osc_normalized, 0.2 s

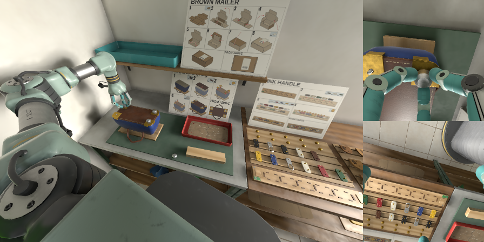R 330 -349 1118, 0 0 -100, 0 100 0, 142, tips 0 -82 147, 71 41 146, -71 41 146. L 410 621 956, 0 0 -100, 63 77 0, 19, tips 0 17 146, 15 -9 147, -15 -8 146. Base. Camera 94 42 1407, 59 35 -72, 50 -86 0

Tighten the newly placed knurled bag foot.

[0.000, 0.000, 0.000, 0.000, 0.000, 0.000, -1.00, 0.000, 0.000, 0.000, 0.000, 0.000, 0.000, 0.000, 0.000, 0.000, 0.000, -0.001, 0.000, 0.002, 0.012, -0.715, 0.94, 0.000, 0.000, 0.000, 0.000, 0.008, 0.000, 0.008, -0.005, -0.001, 0.000, 0.000, 0.000]
